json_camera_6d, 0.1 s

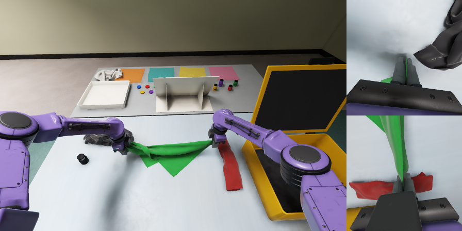R 223 157 830, 0 70 72, -6 -71 70, 7. L -263 195 826, 0 70 71, -5 -71 70, 7. Base. Head 9 46. Camera 789, 0 -70 -72
{"right": {"position": [0.223, 0.157, 0.830], "rotation": [-0.998, 0.043, -0.041, -0.059, -0.714, 0.698], "gripper": 0.007}, "left": {"position": [-0.263, 0.195, 0.826], "rotation": [-0.999, 0.035, -0.036, -0.050, -0.713, 0.700], "gripper": 0.007}, "base": [0.000, 0.000, 0.000], "head": [0.151, 0.800]}

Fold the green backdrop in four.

{"right": {"position": [0.221, 0.156, 0.834], "rotation": [-0.998, 0.043, -0.041, -0.059, -0.717, 0.694], "gripper": 0.000}, "left": {"position": [-0.262, 0.195, 0.830], "rotation": [-0.999, 0.035, -0.035, -0.050, -0.716, 0.696], "gripper": 0.003}, "base": [0.000, 0.000, 0.000], "head": [0.151, 0.801]}
